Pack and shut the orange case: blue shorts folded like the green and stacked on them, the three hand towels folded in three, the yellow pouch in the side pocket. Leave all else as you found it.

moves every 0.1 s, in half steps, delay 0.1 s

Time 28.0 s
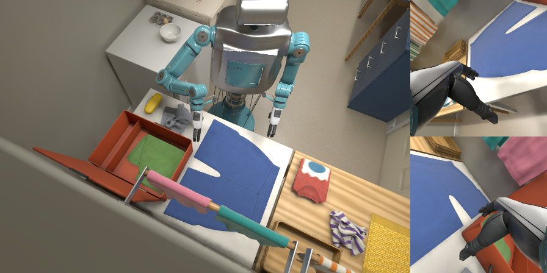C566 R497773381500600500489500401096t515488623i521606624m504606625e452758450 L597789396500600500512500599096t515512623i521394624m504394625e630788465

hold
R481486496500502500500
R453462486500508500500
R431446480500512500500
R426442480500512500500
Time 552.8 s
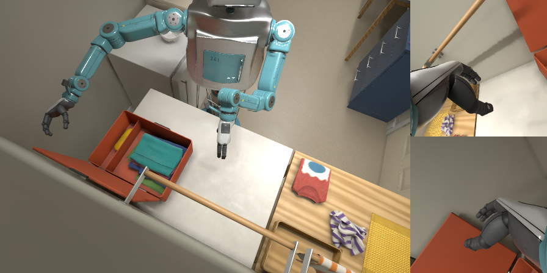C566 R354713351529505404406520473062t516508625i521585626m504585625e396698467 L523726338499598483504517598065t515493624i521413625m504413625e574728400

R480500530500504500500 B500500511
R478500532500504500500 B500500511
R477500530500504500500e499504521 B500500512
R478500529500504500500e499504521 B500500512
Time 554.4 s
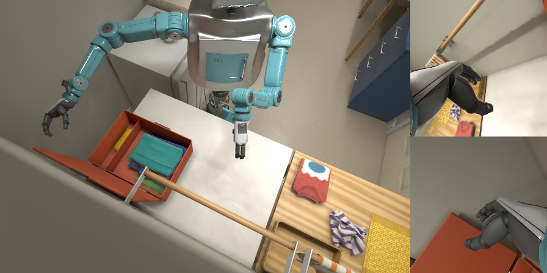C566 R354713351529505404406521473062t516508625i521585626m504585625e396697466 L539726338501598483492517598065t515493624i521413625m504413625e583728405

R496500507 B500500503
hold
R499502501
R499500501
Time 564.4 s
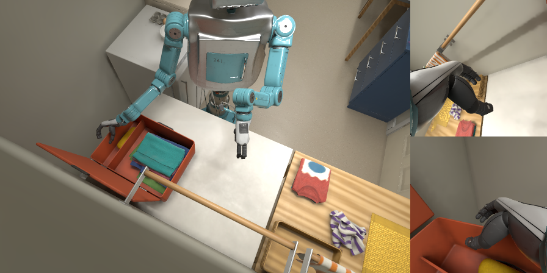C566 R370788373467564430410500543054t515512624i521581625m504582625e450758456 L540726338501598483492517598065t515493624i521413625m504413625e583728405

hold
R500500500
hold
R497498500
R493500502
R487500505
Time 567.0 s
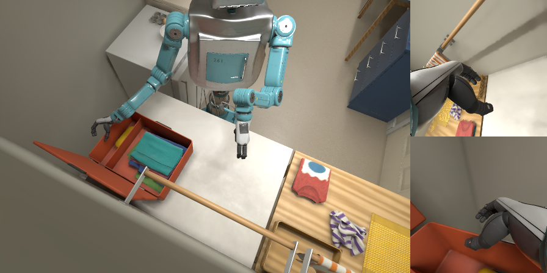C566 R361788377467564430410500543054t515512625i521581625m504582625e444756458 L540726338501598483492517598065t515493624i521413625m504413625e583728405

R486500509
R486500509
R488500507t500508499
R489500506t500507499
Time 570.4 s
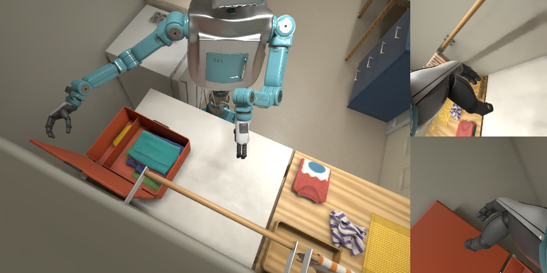C566 R348723351522513403404520480064t515507625i521586625m504586625e407725455 L540726338501598482492518598065t515493624i521413625m504413625e583728405

R475464465486488498500
R483478460
R487490455
R486496454
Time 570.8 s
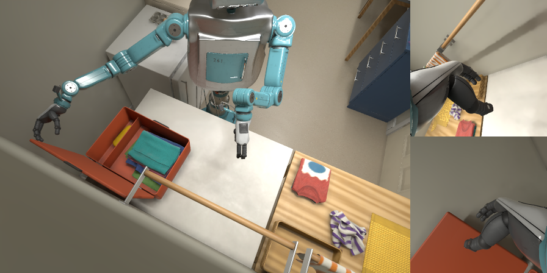C566 R343716344529505405406519472064t515507625i521586625m504586625e407718442 L540726338501598482492518598065t515493624i521413625m504413625e583728405

R499496458
R526498464
R544500470
R551500474
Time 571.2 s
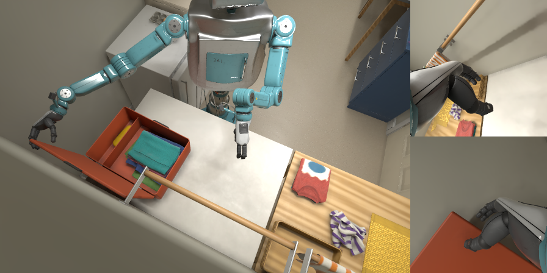C566 R345716335529505404406519473064t515507625i521586625m504586625e409716436 L540726338501598483492518598065t515493624i521413625m504413625e583728405

R540498480
R521500489
hold
hold
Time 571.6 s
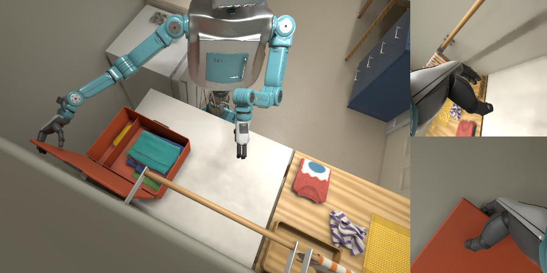C566 R352716332529506404406519473064t515507625i521586625m504586625e410719438 L540726338501598483492517598065t515493624i521413625m504413625e583728405

hold
R504500507497498506500t500505500i500495500m500495500
R508500515496498513500
R509500520498498517500i500499500m500495500
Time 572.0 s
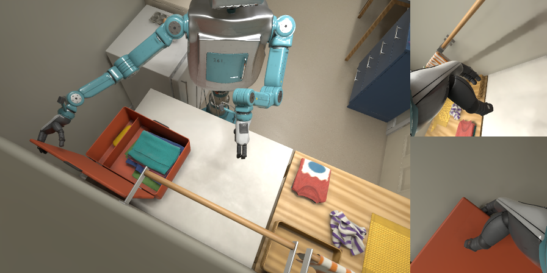C566 R353716334529505405405515472058t515510625i521584625m504583625e410721440 L540726338501598483492517598065t515493624i521413625m504413625e583728405

R509498520498498517500t500499500i500499500m500499500
R511498518498498517500t500506500i500495500m500498500
R511498518496498519500t501517498i500488499m500495499
R509498520495498517500t502528495i499481498m500492498e499514527
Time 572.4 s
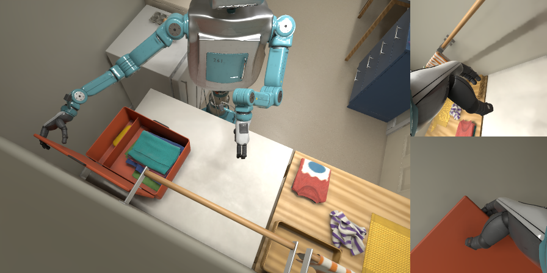C566 R355715338530508405404502470048t515517624i521579625m504580625e410724445 L540726338501598483492517598065t515493624i521413625m504413625e583728405

R509500520496498516500t500498500i500500501m500499500
Rt499488501i500506501
R503500503499500504500t498485501i501508501m500504501
Rt499492501
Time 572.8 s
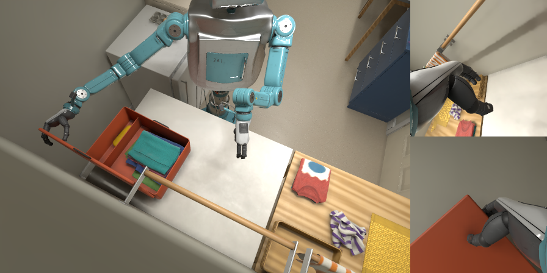C566 R356715340530508405405495470048t515516624i521579626m504579625e410726448 L540726338501598483492518598065t515493624i521413625m504413625e583728405

Rt500498500i500501500
Rt500501500i500499500
R503498506500500503500
R509494514500498511500
R512490519499496516500
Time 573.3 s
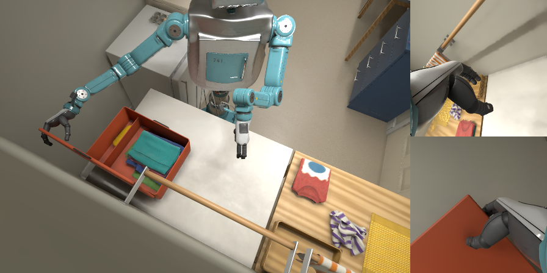C566 R356715341530509405405493470051t515514624i521580626m504579625e410727450 L540726338501598483492517598065t515493624i521413625m504413625e583728405

R512490522499496518500
R513490521499496518500
R513490521499496518500
R513488521499496518500
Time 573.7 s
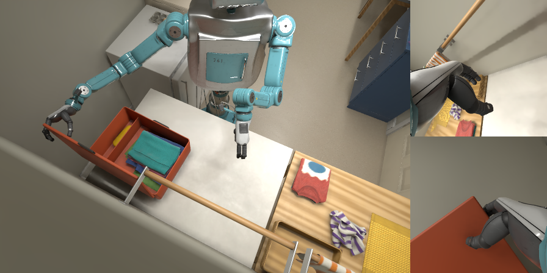C566 R359713345531512406408480467051t515514624i521580626m504579625e410729454 L540726338501598483492517598065t515493624i521413625m504413625e583728405

R512490522499496518500
R512490522499494518500
R513490521499494518500
R510490515498496514500
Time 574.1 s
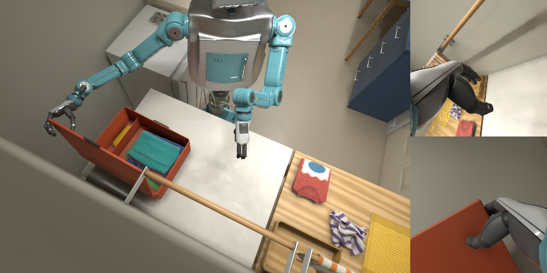C566 R361711350532516407412468464051t515514624i521579626m504579625e411731458 L540726338501598483492517598065t515493624i521413625m504413625e583728405

R506496508
hold
hold
hold
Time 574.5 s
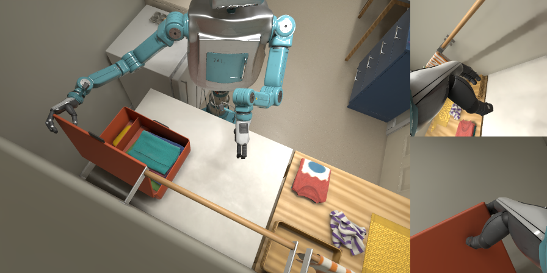C566 R363710351532517407414464464051t515514624i521579626m504579625e411732458 L540726338501598483492517598065t515493624i521413625m504413625e583728405

Re489490512
Re475474526
Re470462532
Re474462528
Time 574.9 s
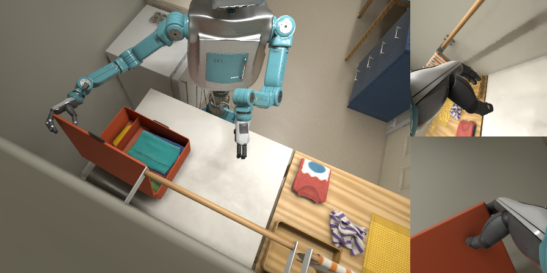C566 R363710351532517407414464464051t515514624i521579626m504579625e408728462 L540726338501598483492518598065t515493624i521413625m504413625e583728405

Rt501501500e478466521
Re481470518
Rt500501500e484472515
hold
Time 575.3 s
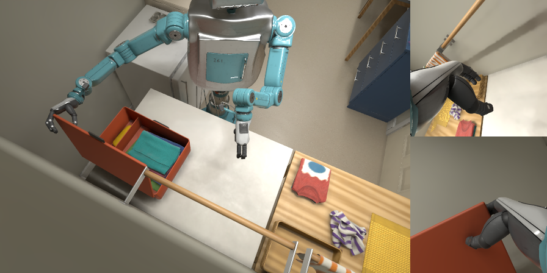C566 R363711351532517407414464464051t515514624i521579626m504579625e404721466 L540726338501598483492517598065t515493624i521413625m504413625e583728405

R500498500e490480507
Re490478507
hold
R502498507500500506500e496490510
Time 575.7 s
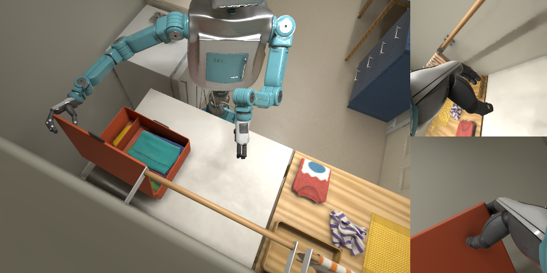C566 R363710351532517407414464463051t515514624i521579626m504579625e402718467 L540726338501598482492518598065t515493624i521413625m504413625e583728405

R511492518500498514500e499498521
R518488528501498520500e504508531
R522490532501496523500
R522492532501496523500
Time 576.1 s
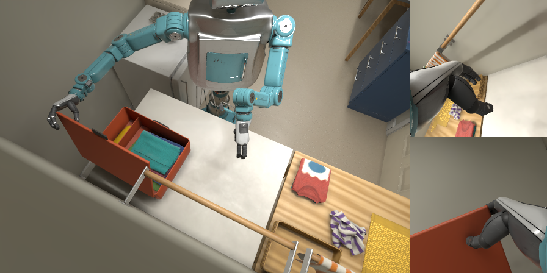C566 R366709356531522407420454462050t515514624i521579626m504579625e402719473 L540726338501598483492517598065t515493624i521413625m504413625e583728405

R522492532499496521500e511518529
R522496532501496520500e515522528
R522498532501496520500e515520528
R522498532501496520500e514516529
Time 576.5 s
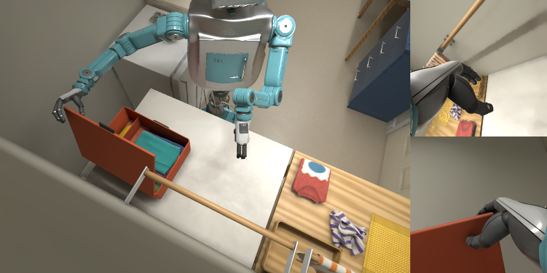C566 R370708363530527408429442460050t515514624i521579626m504579625e405722479 L540726338501598483492518598065t515493624i521413625m504413625e583728405

R522500532502496518500t501500500
R524502530501496517500
R526504530501496517500
R528504529502496516500
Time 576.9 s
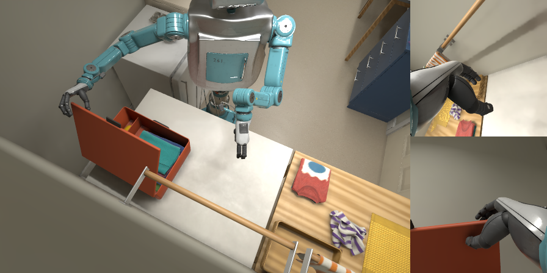C566 R375709370528531409438434458051t515514624i521579626m504579625e408725485 L540726338501598483492517598065t515493624i521413625m504413625e583728405

R531506529502496516500
R532508527502496516500
R531512526500496514500t501501500
R532512524502496513500
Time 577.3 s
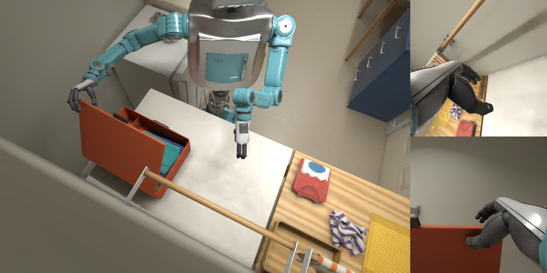C566 R381710375527536410446428456051t515513624i521579626m504579625e412728491 L540726338501598483492517598065t515493624i521413625m504413625e583728405

R533516523502496513500t501502500
R533518520502496513500
R535520519502496513500t500502500
R536522517502496513500
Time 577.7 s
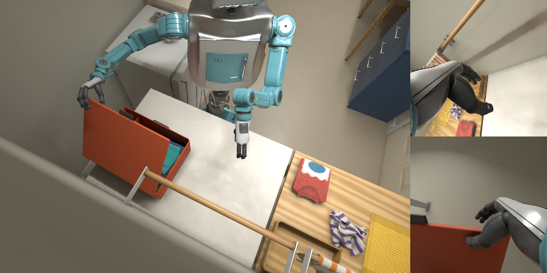C566 R388714380525539412454424453051t515514624i521579626m504579625e416731496 L540726338501598483492517598065t515493624i521413625m504413625e583728405

R537522516503498511500e521512522
R536524514502498510500e522512520
R537526513499496510500t501502500e527520515
R537526513497496509500e536528509
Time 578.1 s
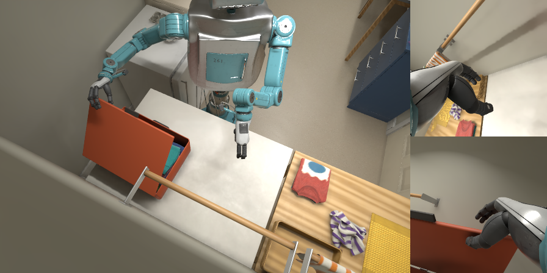C566 R396719383523542412462421452051t515514624i521579626m504579625e422735500 L540726338501598483492518598065t515493624i521413625m504413625e583728405

R539528511497496509500
R540528510497496509500t501503500
R538530509497498509500
R540530507496498507500
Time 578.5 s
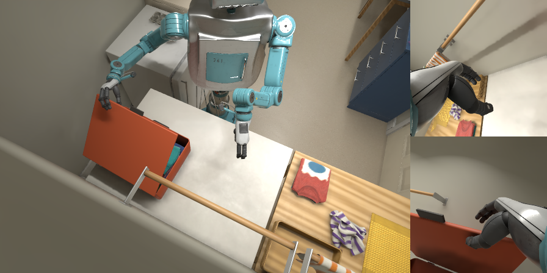C566 R404725386522542412467418453050t515514624i521579626m504579625e430741501 L540726338501598483492518598065t515493624i521413625m504413625e583728405

R540532507495498509500
R541532506495498509500
R541534506495498509500
R541534506493498507500
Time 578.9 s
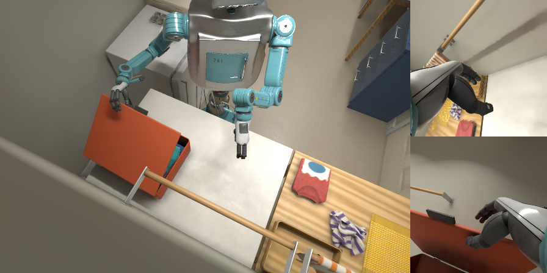C566 R412732387521540411473415456050t515514624i521579626m504579625e442749500 L540726338501598483492517598065t515493624i521413625m504413625e583728405

R538534506493498507500e552524497
R537534504495498506500e545516498
R537534504495498506500e548516496
R535534503493498507500e555518488
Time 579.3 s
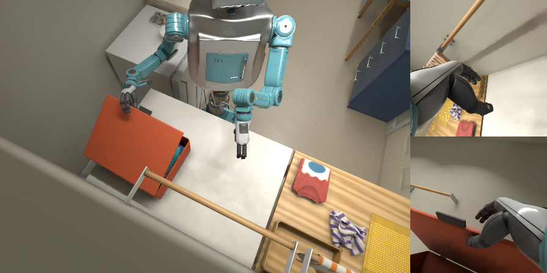C566 R420739388520537409478411460050t515514624i521579626m504579625e453753499 L540726338501598482492518598065t515493624i521413625m504413625e583728405

R535536503493498507500e553518484
R533536503493498507500e550516484
R531536505490498507500e549514483
R528538505489498506500e545510484
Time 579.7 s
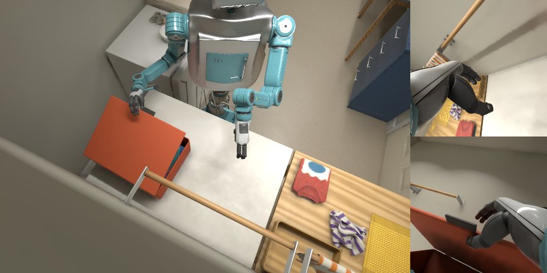C566 R427746389519532407483408465050t515514624i521579626m504579625e465757496 L540726338501598483492517598065t515493624i521413625m504413625e583728405

R528538505489500506500e534504490
R528538505488500507500e524502495
R527538506488500507500e515502495
R521532504489498506500e510502495
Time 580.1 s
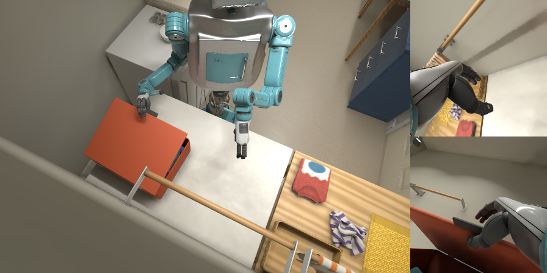C566 R432754390517525405488404473050t515514624i521579626m504579625e471758494 L540726338501598483492518598065t515493624i521413625m504413625e583728405

Re503502497
R503504500
hold
hold
R507508504497500500500t500502500e503498503
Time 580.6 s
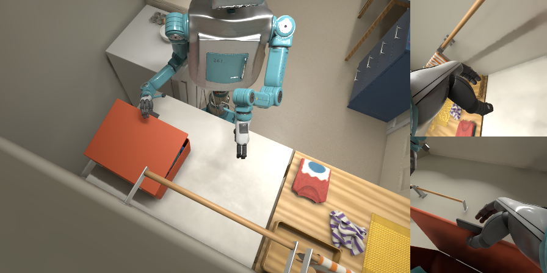C566 R434756390517522404490404476050t515514624i521579626m504579625e471758493 L540726338501598483492517598065t515493624i521413625m504413625e583728405

R512516511496500502500e506498505
R515522514494500503500e504498507
R513520515496500504500e502496507
R512522517496500504500t501502500e496494510
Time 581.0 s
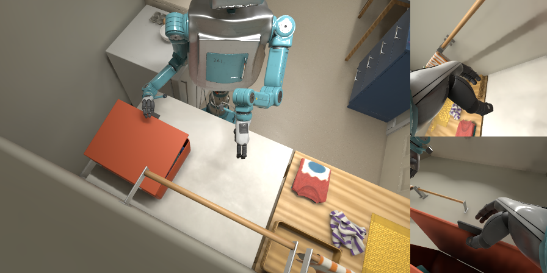C566 R436759392517520403491403479051t514514624i521579626m504579625e472757495 L540726338501598483492517598065t515493624i521413625m504413625e583728405

R512522517496500504500e491494513
R511522518495498506500t502503500e486496515
R511520518496498504500e486496515
R511522518496500504500e489496512
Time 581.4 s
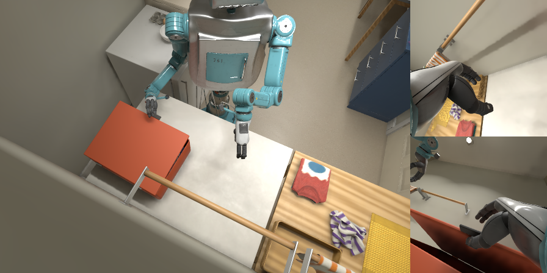C566 R438764396517517403495402482051t515513625i521579626m504579625e470756497 L540726338501598483492517598065t515493624i521413625m504413625e583728405

R509520514496500504500e492496506
R507520512496500504500e494500500
R506520511497500503500
R504520507497500503500t500504500
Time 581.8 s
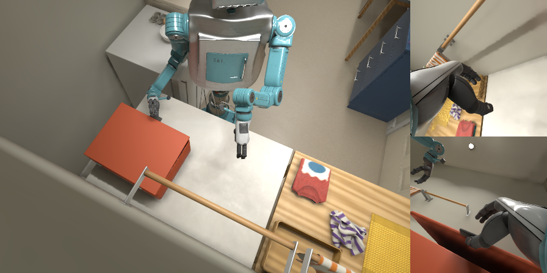C566 R440768399516515402498401485051t516514625i521579626m504579625e469756498 L540726338501598483492517598065t515493624i521413625m504413625e583728405

R504518504497498503500
R503518503499498504500
R500518503
R501518501500500503500
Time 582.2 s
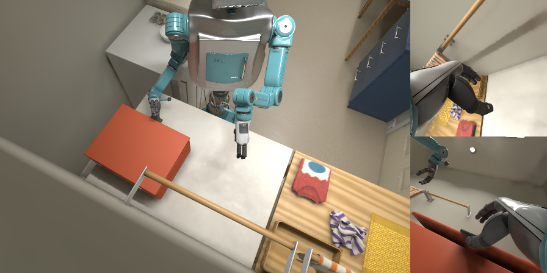C566 R441772400516513402500401487050t515515625i521579626m504579625e468757496 L540726338501598483492517598065t515493624i521413625m504413625e583728405

R501516501497500503500
R501516501497500503500
R501516501
R501516501500498503500t500502499
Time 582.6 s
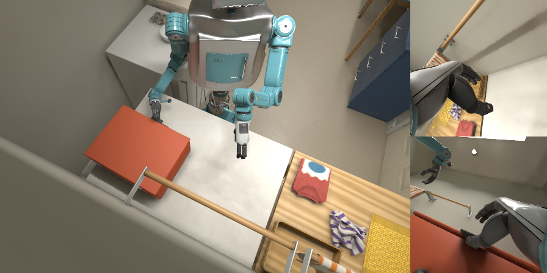C566 R441776400516512402502401488049t515515625i521579626m504579625e468758493 L540726338501598483492517598065t515493624i521413625m504413625e583728405

R501516501500498503500t500500499
R500510500500500503500t500498500
hold
Rt500498500
